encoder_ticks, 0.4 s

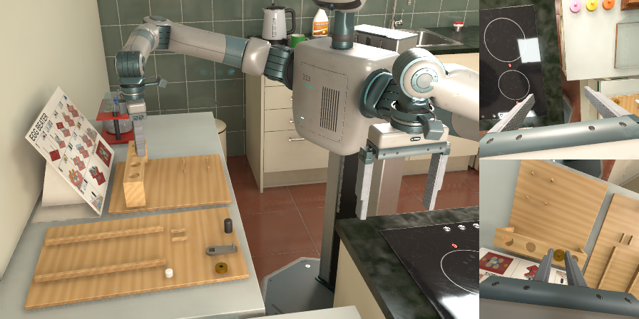R joints 109 49 -104 106 -78 86 -106, 587 -279 149, 1 0 -100, 33 95 1, 29. L joints 130 80 -101 118 110 -111 107, 413 475 263, 0 0 -100, 91 -42 0, 128. Torso joints 663. Base. Camera 1086 889 743, -53 -72 -46, -80 60 -1
3288,2600,861,3251,1158,3029,845,29,3523,2957,899,3392,3300,784,3260,128,663,0,0,2048

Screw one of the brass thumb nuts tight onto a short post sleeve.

3331,2741,856,3240,1156,3095,703,21,3523,2957,899,3392,3299,784,3260,128,663,0,0,2048
